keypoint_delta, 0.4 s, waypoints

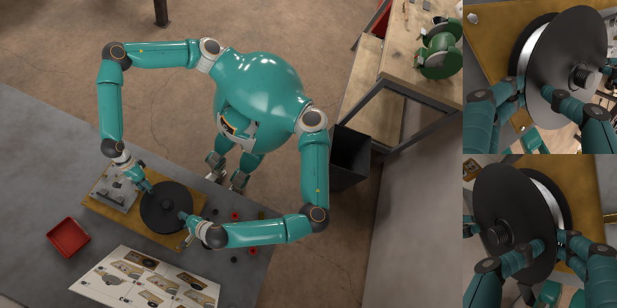R -172 970 290, 45 81 -37, -63 58 51, 7, tips 0 -3 141, 12 21 148, -12 21 148. L -41 973 188, -47 80 36, -61 -59 52, 9, tips 0 9 143, 12 -17 148, -12 -16 148. Base. Camera 1103, 13 89 43, 99 -14 0

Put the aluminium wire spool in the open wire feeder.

R494497507520483483473523520t500474504i500516499m500516499 L508499493483483516524521481t500522502i500484499m500482498 B500500500
